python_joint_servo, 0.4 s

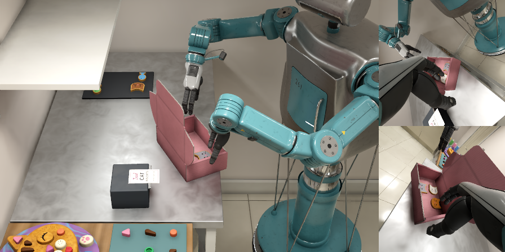R joints 71 48 -52 116 71 -75 11, 495 -152 1005, 4 0 -100, 67 75 3, 73, tips 15 3 124, 21 90 125, 4 91 126. L joints 83 22 -42 68 88 -105 -85, 573 148 1047, 29 -3 -96, 51 85 13, 62, tips 15 -9 124, 21 -85 125, 4 -85 126. Torso joints 280. Base. Camera 1133 1158 2015, -34 -72 -60, -90 43 0
right.servo_j([1.247, 0.841, -0.912, 2.030, 1.243, -1.309, 0.189])
right.gripper.move(0.073)
right.move_thumb(0.015, 0.003, 0.124)
right.move_index(0.021, 0.090, 0.125)
right.move_middle(0.004, 0.091, 0.126)
left.servo_j([1.451, 0.384, -0.731, 1.178, 1.530, -1.833, -1.481])
left.gripper.move(0.062)
left.move_thumb(0.015, -0.009, 0.124)
left.move_index(0.021, -0.085, 0.125)
left.move_middle(0.004, -0.085, 0.126)
torso.move(0.280)
base.move(0.000, 0.000, 0.000)

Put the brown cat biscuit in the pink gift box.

right.servo_j([1.161, 1.045, -0.848, 2.023, 1.124, -1.288, 0.398])
right.gripper.move(0.072)
left.gripper.move(0.063)
left.move_thumb(0.015, -0.007, 0.124)
left.move_index(0.021, -0.086, 0.125)
left.move_middle(0.004, -0.086, 0.126)
